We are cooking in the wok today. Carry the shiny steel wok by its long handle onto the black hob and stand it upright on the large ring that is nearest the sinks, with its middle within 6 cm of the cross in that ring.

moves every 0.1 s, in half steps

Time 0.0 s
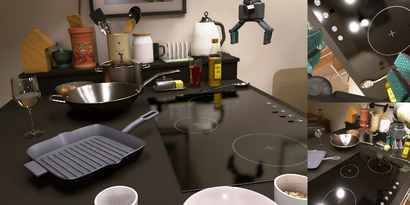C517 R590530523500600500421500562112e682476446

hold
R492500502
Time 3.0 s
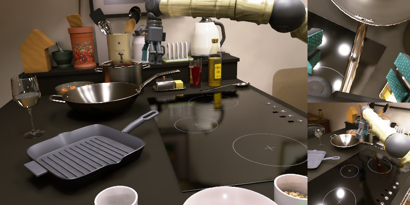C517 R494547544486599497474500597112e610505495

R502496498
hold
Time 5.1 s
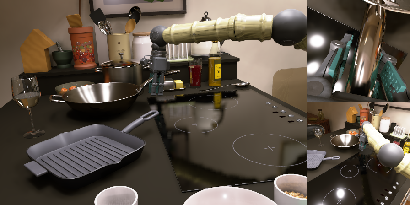C517 R497577545487599496474500597021e609515486

hold
hold
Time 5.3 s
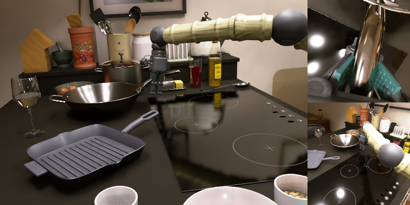C517 R497577545487599496474500597000e609515486

hold
R502490500
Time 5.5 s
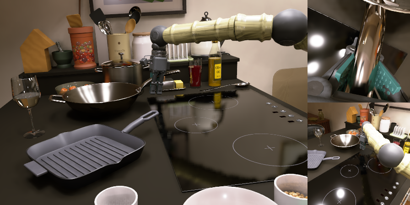C517 R497577545487599496474500597000e609515486

R502478500500500502500
R504458498500500504500
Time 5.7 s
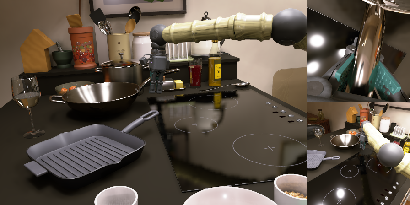C517 R497576545487599496474500597000e609514487

R508438494498500510500
R516430492498500512500
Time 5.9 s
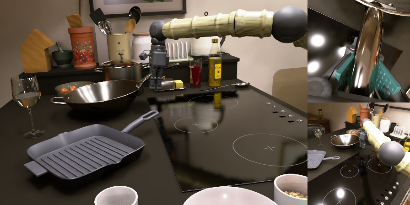C517 R497570545486599496474500597000e610512486

R518432488496500516500
R516446486
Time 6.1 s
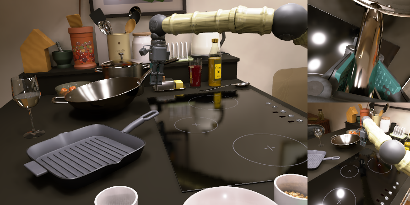C517 R498566545488599496475500597000e612509485

R514452486
R514464488
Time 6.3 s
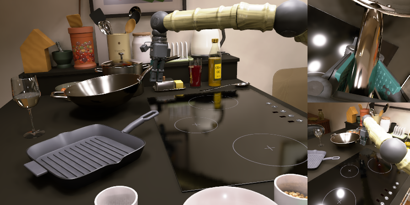C517 R499563544487599496474501597000e614506483

R510478490
hold
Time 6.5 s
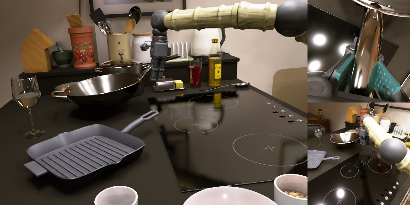C517 R499563543487599496475500597000e615506482

Re492492526
R506490500496500522500e494474536
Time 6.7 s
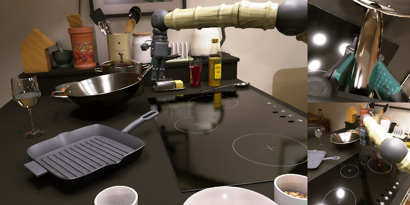C517 R499562543487599497475500597000e616505482

R504492500494500526500e500460544
Re498460554
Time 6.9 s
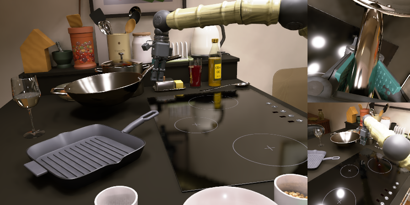C517 R499562543483599496475500597000e618501483

Re492462560
R500492498496498518500e494452566
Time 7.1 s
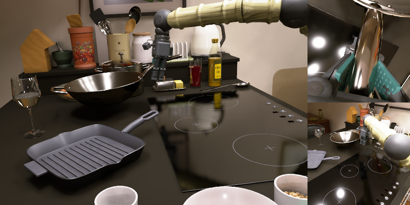C517 R500562543483599496474500597000e618500484

R502490498496500520500e502440570
R508474494e502456546
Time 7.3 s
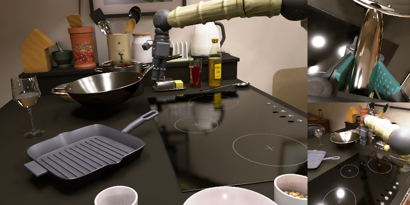C517 R500562543483598496475499597000e620494489

R516458484e508464520
R530440470e514466504
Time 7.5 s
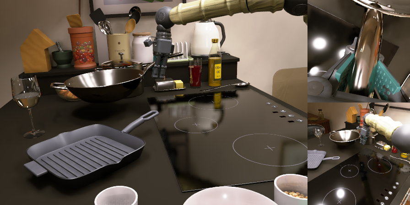C517 R501558541482598495474500597000e623490489

R546432458e526464488
R564430442e540458474
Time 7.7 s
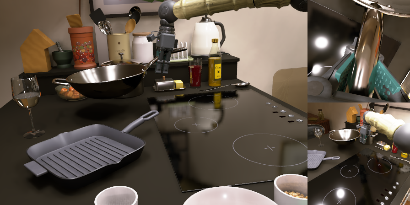C517 R506552537482598495475500597000e627487484

R580436428496496518500e550454466
R590454418496490516500e554460464
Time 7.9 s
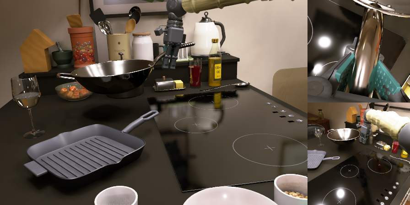C517 R514547530481598494473500596000e636482478

R590472416498482516500e550466472
R578486426498472516500e540468488
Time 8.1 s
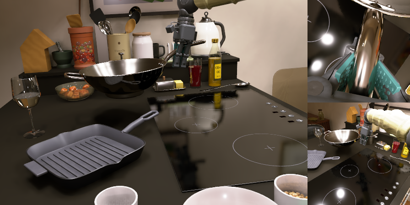C517 R524545521482598493464500593000e645478471

R564492440498468514500e528468504
R548496456496466514500e522466514
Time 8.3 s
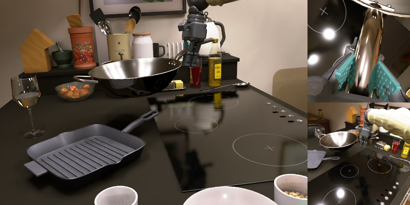C517 R533544513483598492452499587000e650475469

R534504468494466516500e526466514
R528510474492468514500e534464512
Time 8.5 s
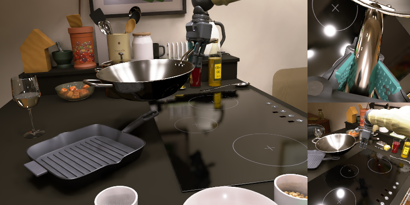C517 R535546511484598489439499579000e653473469

R542500464494470512500e540466510
R552486450494466516500e546462510
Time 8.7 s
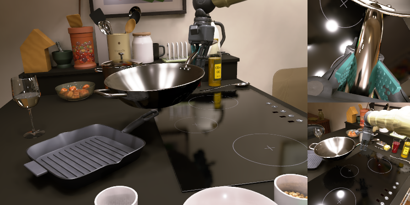C517 R539547507487599489430499571000e657471468

R558480446490464518500e546458518
R560480450490466516500e538460524
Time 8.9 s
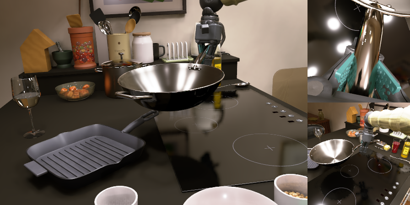C517 R545546502488598487419498559000e664468467

R552488456490468512500e530464526
R542496460488468510500e528466528
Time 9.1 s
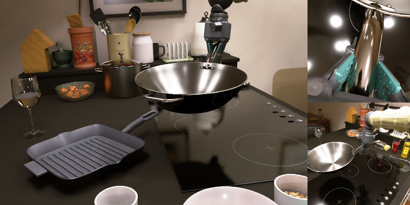C517 R551545496489598487412497547000e668466467

R538502466486468508500e530464530
R546494462486470510500e532466528
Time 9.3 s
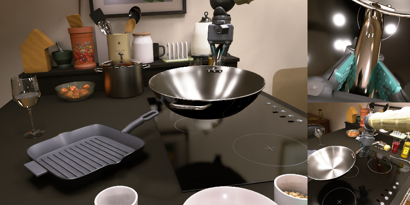C517 R554547493492599486406498535000e671464467

R554488452486468510500e534466528
R556494450486466508500e530466532
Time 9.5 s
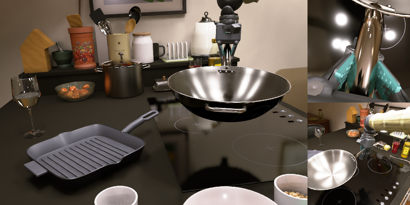C517 R561546488493599485402496521000e677462467

R552510456486468506500e524472530
R552534454486472506500e520480524
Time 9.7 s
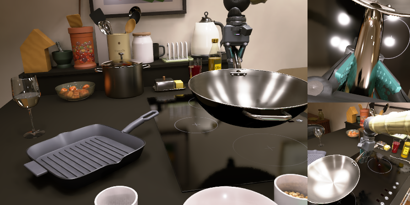C517 R566549483495599484400496507000e681460466

R554552452486478504500e512486520
R546562462486486502500e494492520
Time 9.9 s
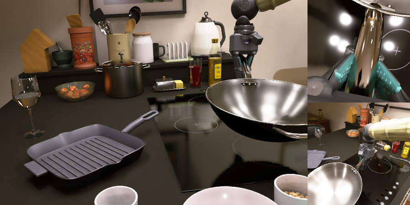C517 R571556478496599486400495499000e685460464

R528564478482494502500e472486542
R510556494e460484550
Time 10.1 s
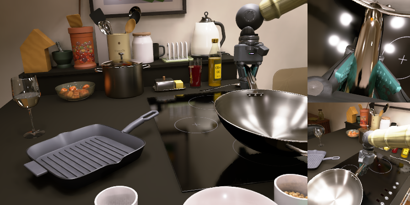C517 R573565476495599486400495498000e685461463

R506542498e456488548
R506528498e456488546
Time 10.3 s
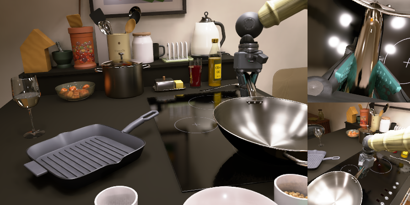C517 R573570476496599485400495498000e684461463

R504518500e460490544
R502514502e464492538
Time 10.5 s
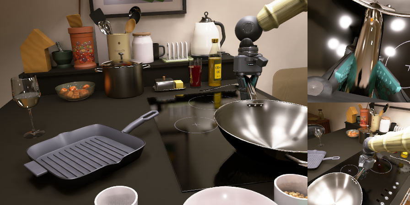C517 R573572476496598481400496498000e681461464

R504514504490502502500e470498528
R504512504498502502500e476504514
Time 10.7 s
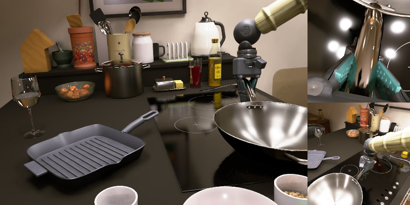C517 R573574477497598479400496498000e680460466

R504510504502500504500e482512502
R502504502506500504500e488516492
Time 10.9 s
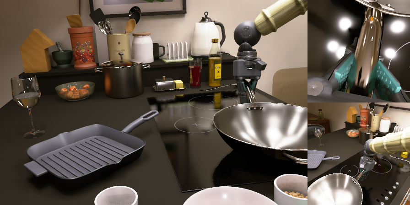C517 R574576477496598480400496498000e679461467

R502500500e488514488
R502496500504500502500e490512494
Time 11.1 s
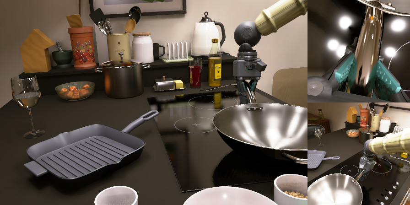C517 R573576477496598481400496498000e679461466

R504498500e486512498
Re486508500
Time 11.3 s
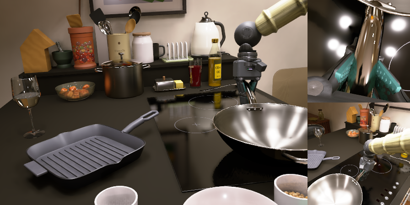C517 R573576477496598482400496498000e679462465

Re486506502
Re486506500
Re486506502
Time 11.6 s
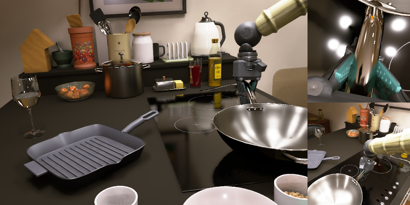C517 R574576477496598482400496498000e679462465

R502502498504500490526e486506502
hold
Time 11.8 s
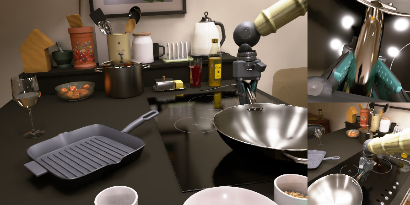C517 R574576477500599483400499498016e678462465

hold
hold
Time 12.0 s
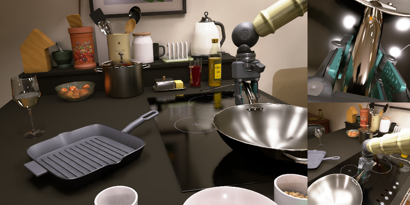C517 R574576477500599484400500499032e678462465

R502492502500500500540
R500482500500500500540
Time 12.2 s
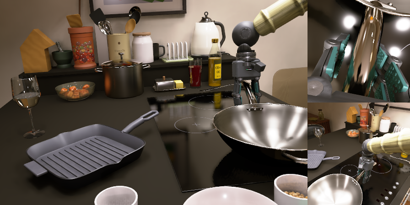C517 R574575477500599483400500499056e678462465

R500464500500500500536
R502442500
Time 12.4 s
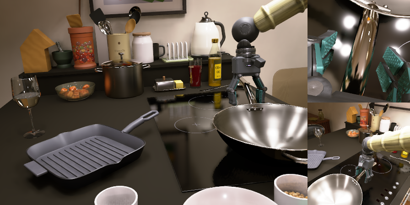C517 R574571477500599483400500499080e679462465

R502422500504500500500
R502408500508500500500e538488496
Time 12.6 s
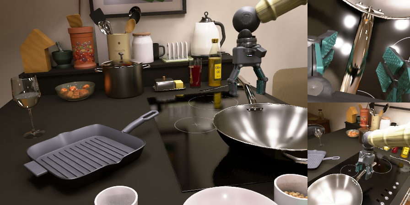C517 R574562477500599485400500499080e682460465

R500400500512500500500e538490496
R502400502514500500500e532494492
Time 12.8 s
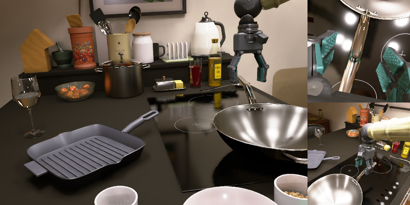C517 R574551477500599490400500499080e687459465

R500410502512500500500e526498492
R500430500508500500500e516496498
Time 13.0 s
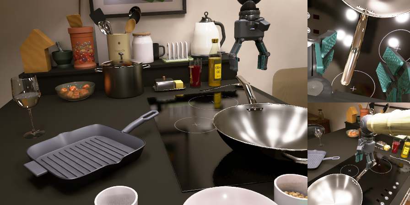C517 R574542477500600494400499499080e690459464

R500454500e508496502
R500478500e502498504
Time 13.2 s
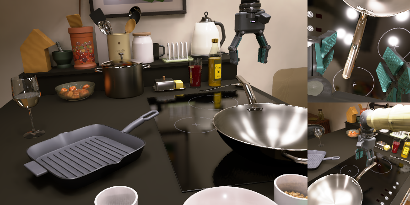C517 R574537477500600495400499499080e691458464

hold
hold
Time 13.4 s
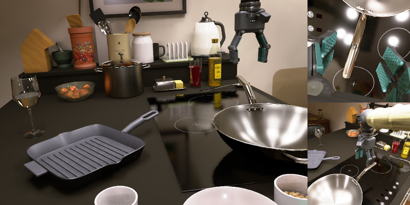C517 R574538477500600495400500499080e691458464

hold
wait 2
R500502500
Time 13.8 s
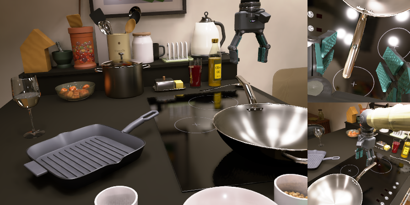C517 R574538477500600495400500499080e691458464

hold
hold
